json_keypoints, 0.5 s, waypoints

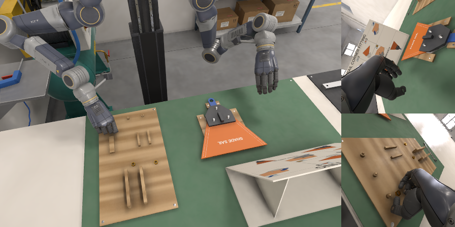R 377 -229 -5, 0 1 -100, 89 45 0, 12, tips 17 28 106, 18 66 107, 6 43 74, -10 40 66, -22 39 60. L 399 376 97, 33 18 -93, -83 52 -20, 30, tips 15 -24 125, 21 -69 126, 4 -69 125, -12 -70 122, -27 -72 109. Base. Camera 909 -79 699, -61 11 -78, 22 98 -3
{"right": {"points": [377.1, -229.5, 115.0, 363.0, -235.9, -5.1, 391.1, -221.5, -5.0], "thumb": [16.8, 27.9, 106.0], "index": [17.7, 65.6, 106.9], "middle": [5.9, 43.3, 73.9], "ring": [-9.7, 40.2, 66.3], "little": [-21.6, 39.1, 60.0]}, "left": {"points": [359.2, 354.6, 207.6, 378.6, 389.1, 91.6, 420.2, 363.0, 101.6], "thumb": [14.6, -24.1, 124.8], "index": [21.0, -69.2, 125.9], "middle": [4.1, -69.4, 125.4], "ring": [-12.4, -69.9, 121.7], "little": [-27.1, -72.3, 109.2]}, "base": [0.0, 0.0, 0.000]}

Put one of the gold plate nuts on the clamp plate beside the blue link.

{"right": {"points": [377.3, -230.1, 113.4, 366.3, -235.0, -6.6, 387.6, -224.1, -6.6], "thumb": [17.9, 32.4, 106.0], "index": [18.3, 59.5, 108.2], "middle": [5.8, 43.9, 74.4], "ring": [-9.9, 40.0, 65.9], "little": [-20.9, 38.9, 59.5]}, "left": {"points": [360.0, 355.3, 207.6, 379.5, 389.7, 91.6, 420.8, 363.7, 101.5], "thumb": [14.8, -24.0, 124.8], "index": [20.9, -69.2, 125.3], "middle": [4.1, -68.9, 125.2], "ring": [-12.5, -69.9, 121.7], "little": [-27.8, -71.2, 109.1]}, "base": [-0.3, 0.1, 0.000]}
